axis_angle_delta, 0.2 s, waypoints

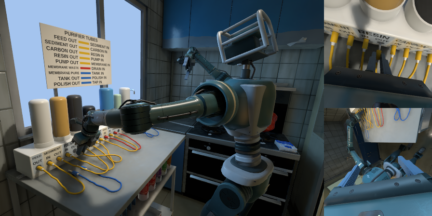R 451 -70 437, -32 65 -69, 35 -60 -72, 110. L 483 602 48, 45 21 -87, 41 -91 -1, 12. Base. Camera -293 778 431, 74 -64 -22, -65 -76 4

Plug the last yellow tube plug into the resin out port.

right position: 0.0 0.0 0.0
left position: 1.7 0.8 0.1; rotation: 0.39 -0.92 0.03 1.0; gripper: 0.0
base: 0.0 0.0 0.0
